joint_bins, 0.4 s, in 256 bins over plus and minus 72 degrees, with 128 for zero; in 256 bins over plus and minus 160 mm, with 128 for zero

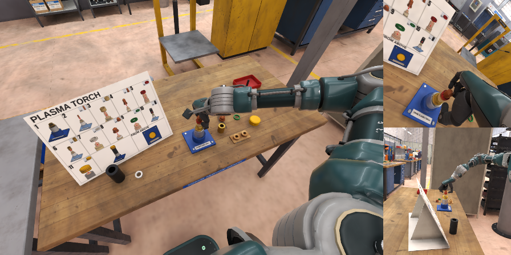R joints 88 69 -110 120 41 -54 71, 503 -238 132, 0 0 -100, 100 -1 0, 22, tips 16 21 106, 17 74 107, 6 43 72, -10 41 61, -22 40 56. Torso joints 765. Base. Head -24 53. Camera 121 -35 658, 55 -24 -80, -40 -92 0

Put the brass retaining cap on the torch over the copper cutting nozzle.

128 128 128 128 128 128 128 61 128 128 128 128 127 128 128 128 128 128 128 130 128 128 129 128 128 128 128 128 128
